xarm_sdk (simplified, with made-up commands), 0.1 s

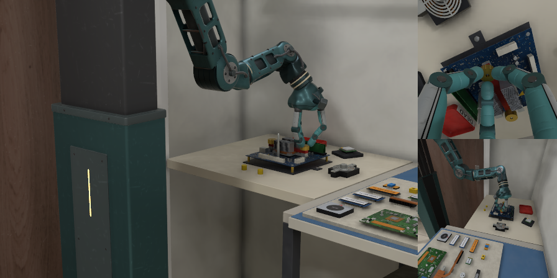R 523 -64 73, 0 1 -100, -52 86 1, 14, tips 0 -15 153, 14 8 152, -13 8 152. Base. Camera -990 -1037 496, 73 64 -23, 66 -75 -1
arm.set_servo_cartesian([522.6, -63.7, 72.6, 179.6, 0.2, -148.9])
arm.set_gripper_position(82)
arm.move_thumb(0.0, -15.3, 152.7)
arm.move_index(13.7, 7.9, 152.0)
arm.move_middle(-13.2, 7.6, 152.3)
base.move(0.0, 0.0, 0.0)

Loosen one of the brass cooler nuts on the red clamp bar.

arm.set_servo_cartesian([521.7, -64.2, 66.6, 180.1, 0.0, -119.9])
arm.set_gripper_position(77)
arm.move_thumb(0.0, -15.0, 152.6)
arm.move_index(13.7, 7.9, 152.3)
arm.move_middle(-13.5, 7.8, 151.9)
